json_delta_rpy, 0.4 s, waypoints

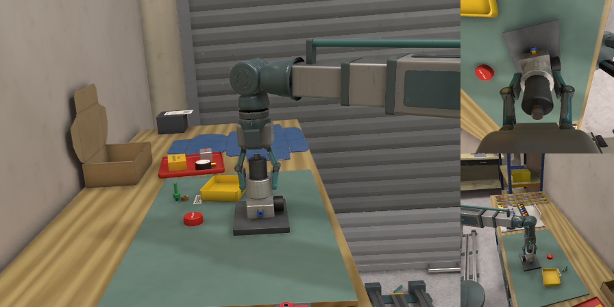R 579 -291 96, 0 0 -100, -99 15 0, 56. Camera 557 742 447, 7 -96 -26, -100 -5 -8

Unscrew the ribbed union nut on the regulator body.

{"arm": {"position": {"x": 0.1, "y": 0.0, "z": -0.1}, "rotation": {"roll": 0.0, "pitch": 0.0, "yaw": 55.4}, "grip": 0.69}}
